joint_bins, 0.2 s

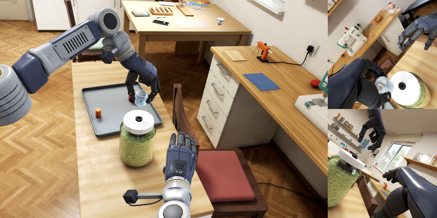R joints 44 44 -53 73 110 -57 -73, 600 -107 1023, 35 65 -68, 32 60 73, 96, tips 15 -12 123, 21 106 124, 4 106 125, -13 107 122, -28 104 102. L joints -59 96 77 91 -66 -81 -55, 555 64 1118, 0 1 -100, -92 38 0, 27, tips 16 -25 124, 24 -67 125, 5 -66 125, -10 -42 56, -22 -42 51. Torso joints 614. Base. Camera 326 -532 1581, 36 70 -62, 92 -37 12

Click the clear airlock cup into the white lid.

127 128 128 127 128 128 128 255 128 128 128 128 128 128 128 128 128 128 128 128 128 128 128 115 120 129 135 131 136 141 32 128 128 128 128 128 128 128 128 128 128 128 128 128 128 128 128 128 128 128
